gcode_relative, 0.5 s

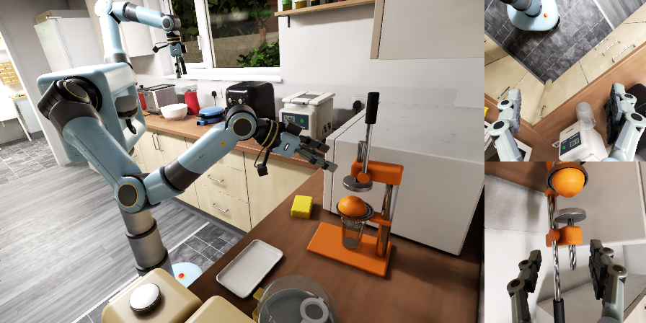R 696 -456 310, 86 -3 -51, 5 100 3, 65. L 266 331 453, 0 0 -100, 0 100 0, 104. Camera 472 -1008 599, 3 90 -43, 99 -8 -10

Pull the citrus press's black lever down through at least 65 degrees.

T1 G91 G1 X21.5 Y-22.1 Z96.0 A-2.0 B-1.9 C5.2 S61.6
T2 G91 G1 X0.0 Y-0.1 Z0.0
